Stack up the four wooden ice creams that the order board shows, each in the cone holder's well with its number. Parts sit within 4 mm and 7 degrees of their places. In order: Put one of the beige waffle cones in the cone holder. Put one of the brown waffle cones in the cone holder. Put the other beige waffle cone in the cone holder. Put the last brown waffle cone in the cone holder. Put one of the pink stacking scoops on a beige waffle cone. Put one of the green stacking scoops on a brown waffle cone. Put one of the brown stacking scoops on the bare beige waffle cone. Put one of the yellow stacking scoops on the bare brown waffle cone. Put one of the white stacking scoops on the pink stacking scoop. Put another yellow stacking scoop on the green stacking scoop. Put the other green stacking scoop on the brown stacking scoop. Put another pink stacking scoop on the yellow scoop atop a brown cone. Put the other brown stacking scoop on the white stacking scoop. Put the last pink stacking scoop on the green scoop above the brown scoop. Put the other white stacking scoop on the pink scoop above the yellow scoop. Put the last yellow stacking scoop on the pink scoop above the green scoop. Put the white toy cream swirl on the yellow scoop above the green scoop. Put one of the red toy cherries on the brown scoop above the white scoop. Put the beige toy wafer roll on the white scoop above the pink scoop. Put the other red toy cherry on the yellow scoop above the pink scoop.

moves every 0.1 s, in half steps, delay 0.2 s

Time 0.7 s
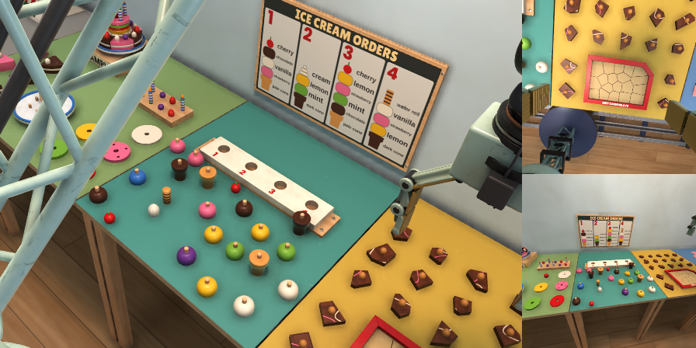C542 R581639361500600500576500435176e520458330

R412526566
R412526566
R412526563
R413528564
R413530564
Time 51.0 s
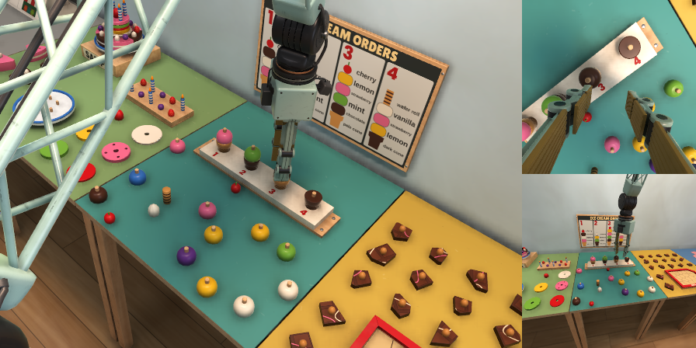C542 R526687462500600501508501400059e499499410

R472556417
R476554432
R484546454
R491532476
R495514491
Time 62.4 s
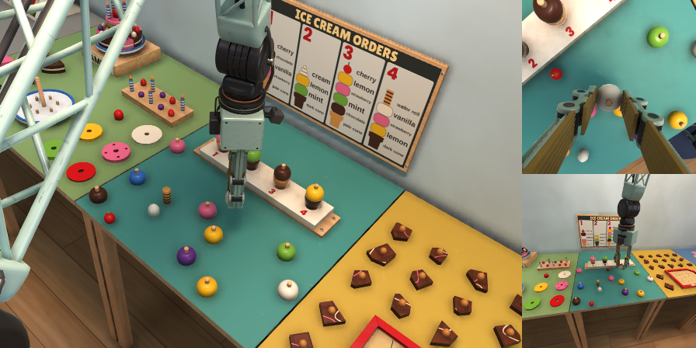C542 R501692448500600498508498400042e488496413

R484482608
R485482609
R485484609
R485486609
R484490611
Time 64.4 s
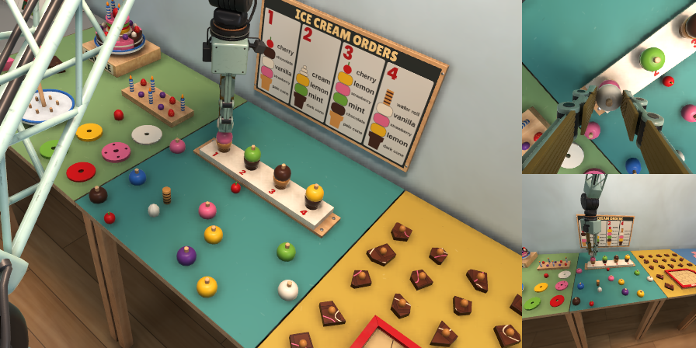C542 R493689508500600500508500400042e473516431

R499514498
R500512497
R502508499
hold
R500502500
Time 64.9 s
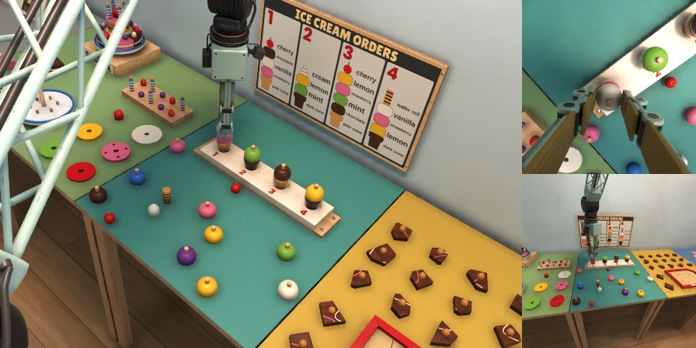C542 R493692508500600500508500400042e474519433

hold
hold
R500502500500500500514
hold
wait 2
R500484500
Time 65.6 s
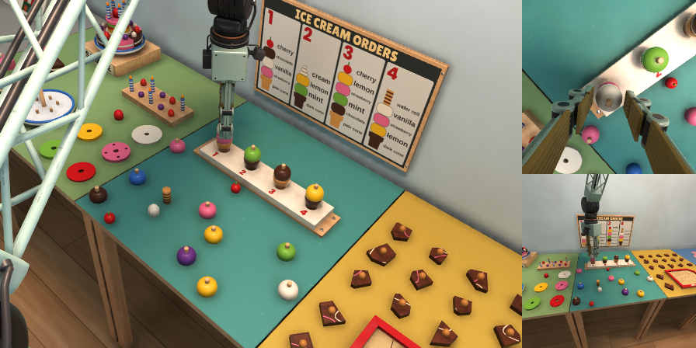C542 R493693508500600500508500400056e474519433

R500458500500498500500
R499432493
R499420483500498500500
R499438454500498500503
R499478419498496501503
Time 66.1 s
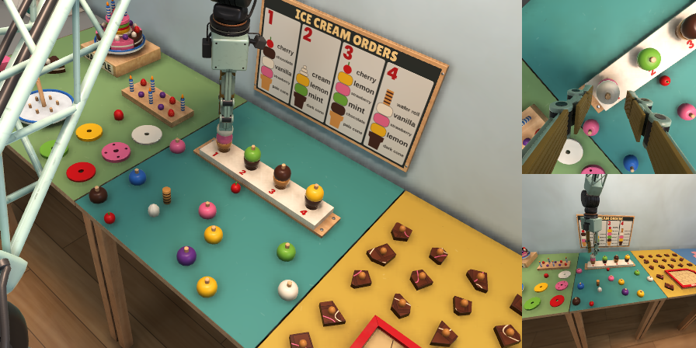C542 R493683507500600501509501400056e473513430

R499514396
R498530392497498500500
R498530392497498500500
R496534393496496501500
R499536393
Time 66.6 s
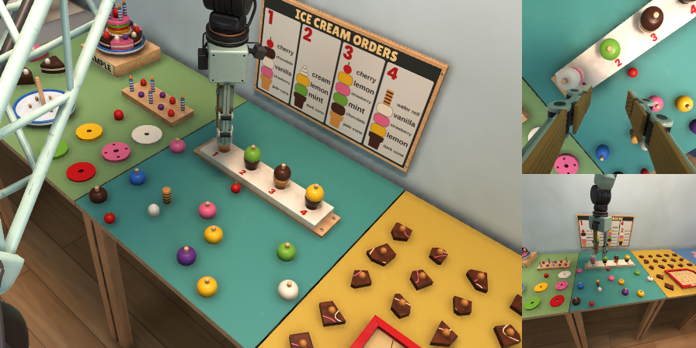C542 R492681484500600502511502401059e474499420

R499540393496498501500
R499542396496498501500
R497542397
R495544398496496501500
R498546404
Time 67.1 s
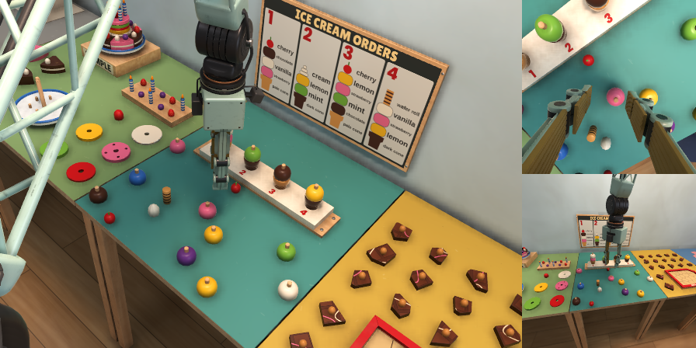C542 R491691456500600502514502401059e478496416

R497544420497498500500
R499538444497498500500
R499526470
R500512487
hold
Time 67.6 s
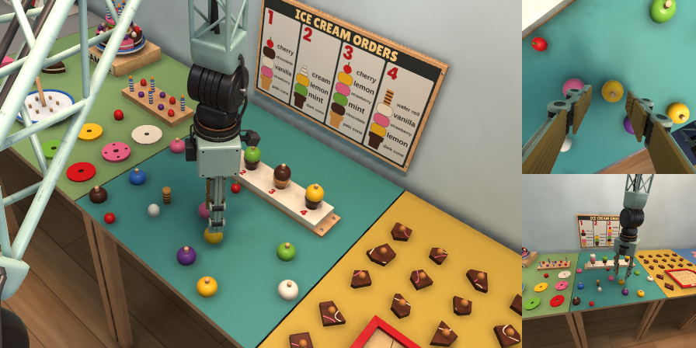C542 R491702436500600501516501401059e484500417

hold
hold
hold
R500526500
R500550500
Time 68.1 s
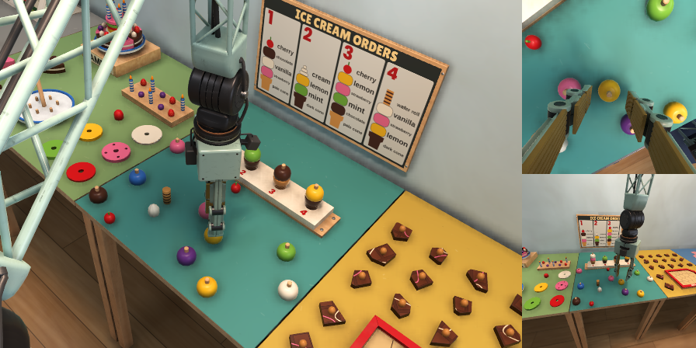C542 R491703435500600500516500401059e485501418

R501554502
R500538500
R499524498
R500518500
hold
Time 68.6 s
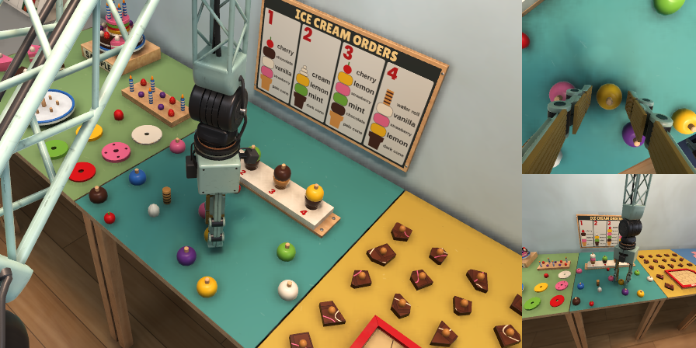C542 R491713435500600500516500401059e487510423

hold
hold
R500500500500498500473
R500500500
R500500500500500500500
hold
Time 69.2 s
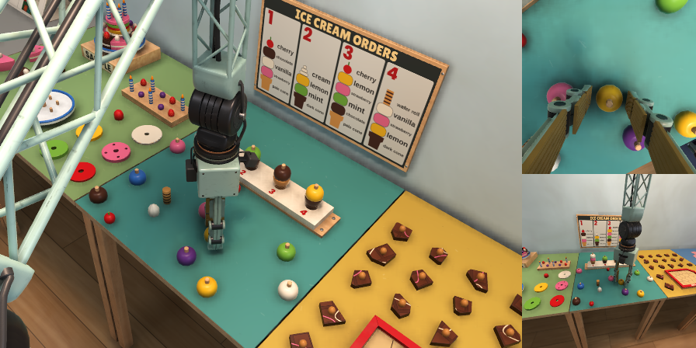C542 R491714435500600500517500401059e487512425

hold
hold
hold
hold
R501472504
R504446515
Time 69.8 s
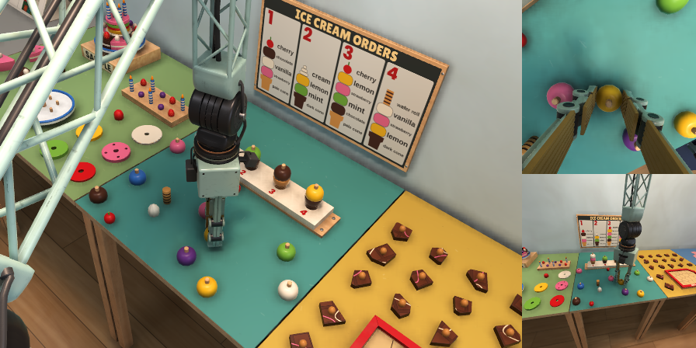C542 R491714435500600500517500401042e487512425

R514428540
R527432568
R533440589
R535448598
R536458599
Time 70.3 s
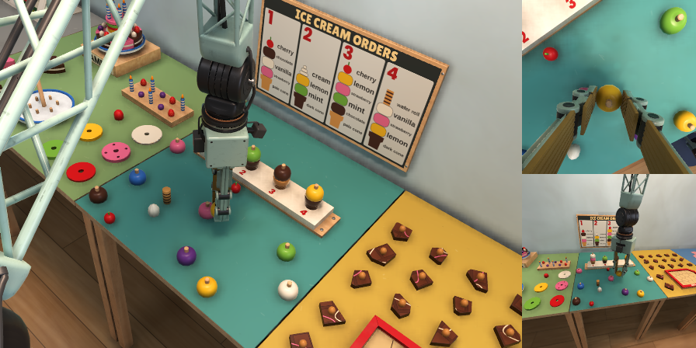C542 R495699445500600500517500401042e485502418

R537462601
R537468604
R537476604
R537480601
R536486596
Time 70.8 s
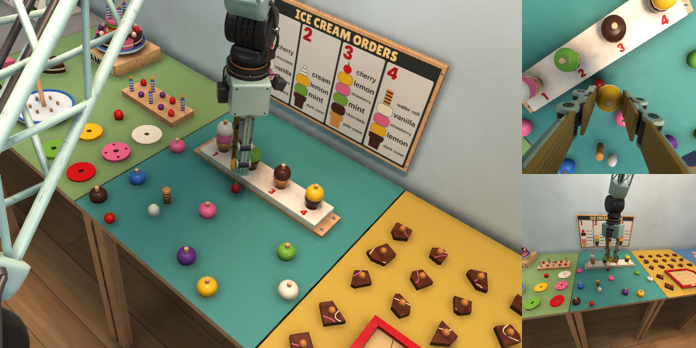C542 R505689472499600498517498401042e485501418

R527500576
R519510552
R508510527
hold
hold
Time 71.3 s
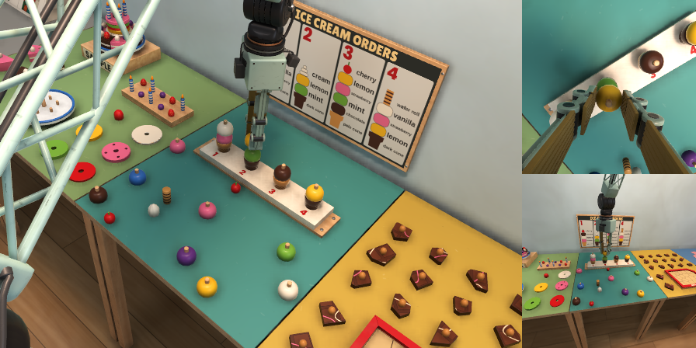C542 R512687492499600498517499401042e487510423

hold
R500508497
R502514496
R500516497
R500514500
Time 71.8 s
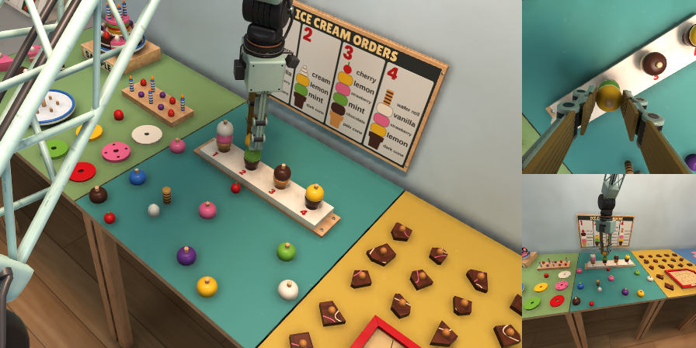C542 R512688492500600500517500401042e487510424

R500514500
R500514500
R500510500
R500506500
hold
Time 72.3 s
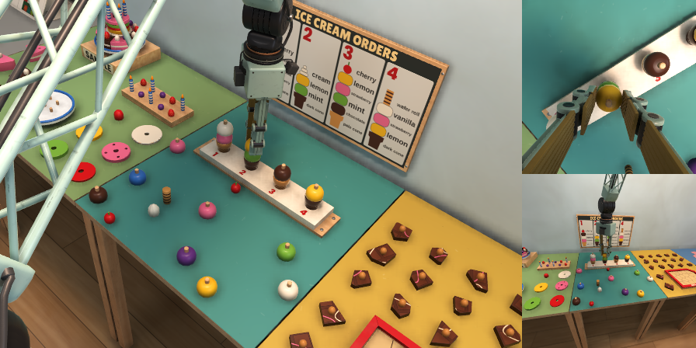C542 R512692492500600500517500401042e487513425

hold
R500502500500500500513
hold
hold
hold
R500486500
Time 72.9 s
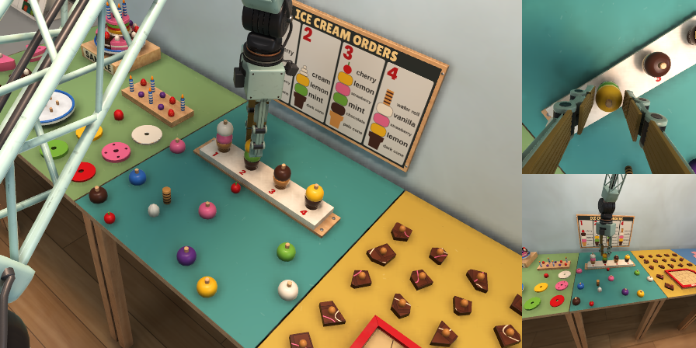C542 R512693492500600500517500401055e488514425

R500462500
R501434494
R504418486500500500503
R513436462
R523476430
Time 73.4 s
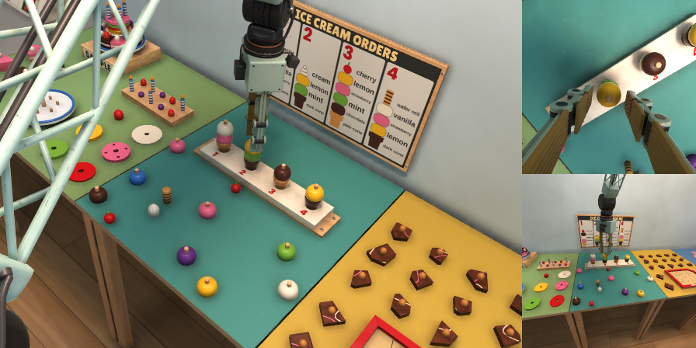C542 R512685491500600500517500401055e486508422

R530514407
R532528400
R532530400
R534534401
R532536402
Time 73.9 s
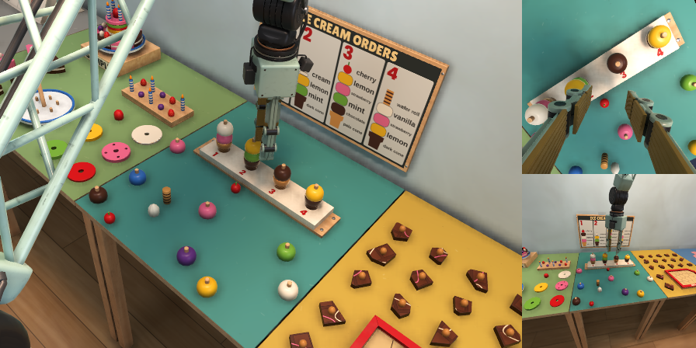C542 R518680473500600501517501401058e491497412

R530538404
R530540404
R529544405
R529544408
R528546413
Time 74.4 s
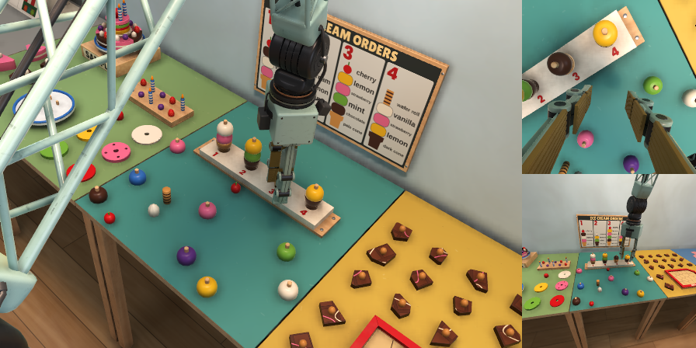C542 R526690447500600502517502401058e503497406

R523542430
R515538452
R507526474
R501512489
hold
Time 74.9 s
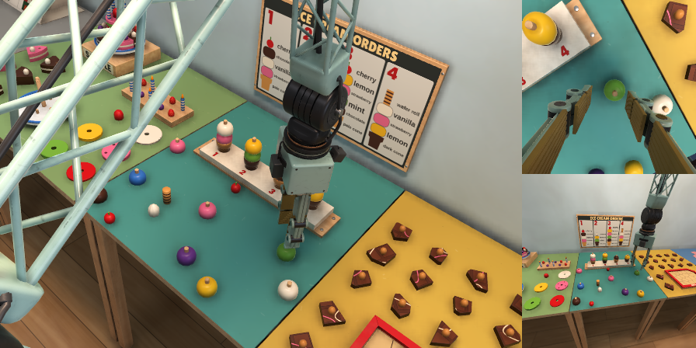C542 R533701427500600501517501401058e516502402

hold
R501500502
hold
R500504500
R502524499
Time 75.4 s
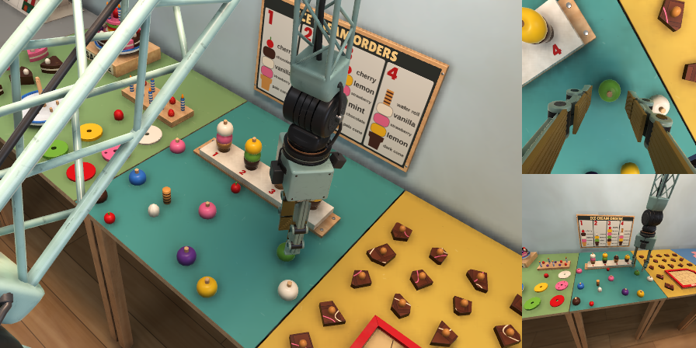C542 R533703425500600500517500401058e517503403

R502546499
R502552499
R500540500
R500524500
R501516502
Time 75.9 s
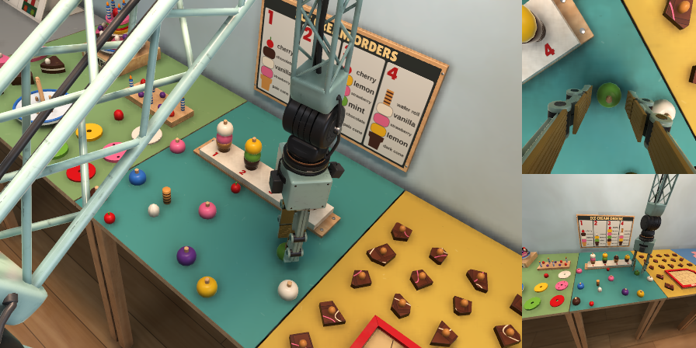C542 R533711425500600500517500401058e520510406

R500506500500500500500
hold
R499500498500500500473
hold
R500500500
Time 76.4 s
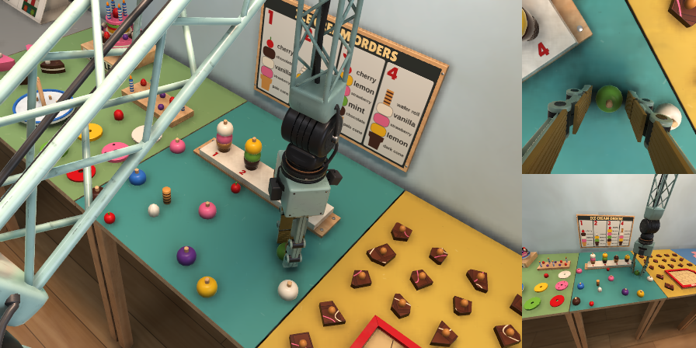C542 R533714425500600500517500401058e521514408

hold
hold
hold
hold
hold
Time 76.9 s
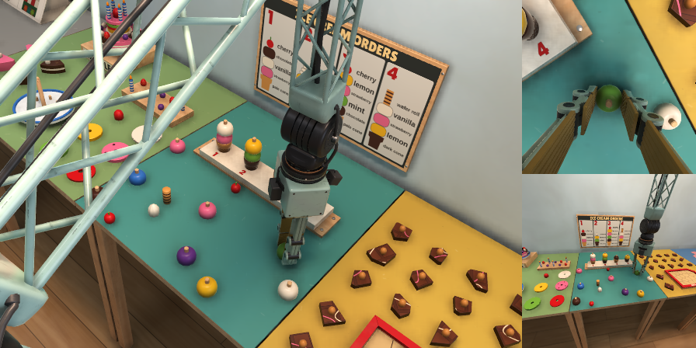C542 R533714425500600500517500401042e521514408

R500478503
R499452508
R498432530
R497430557
R497438577
R496446585
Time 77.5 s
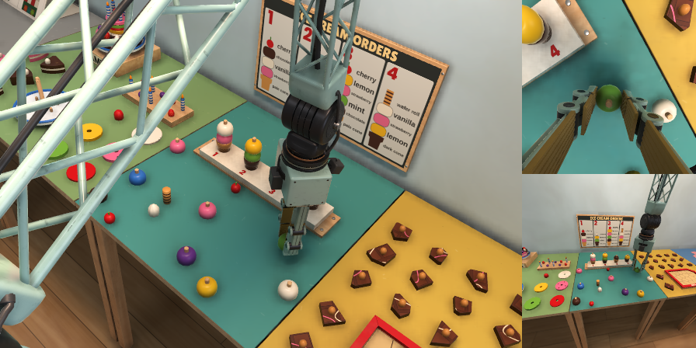C542 R533706428500600501516501401041e517506405

R496456591
R495460593
R495466596
R495472596
R494478595
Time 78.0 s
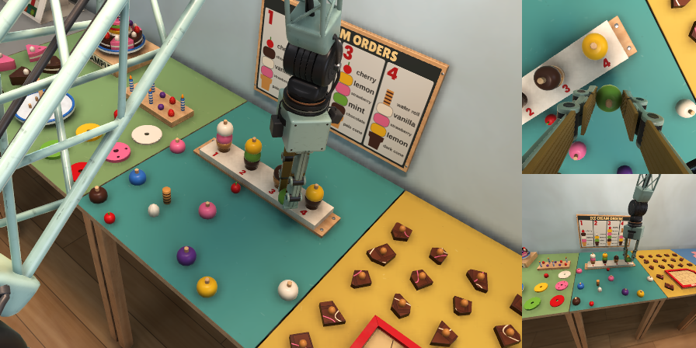C542 R532691450500600499516499401041e506501407

R496486588
R497498569
R498508545
R499510518
R499504506
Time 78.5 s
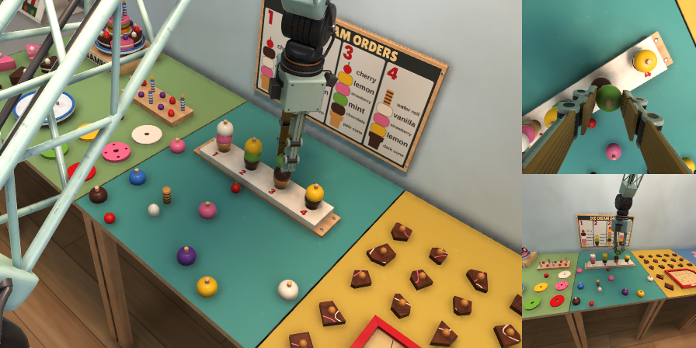C542 R531686473500600498517498401041e500505414

hold
hold
R502506499
R503512497
R502516499
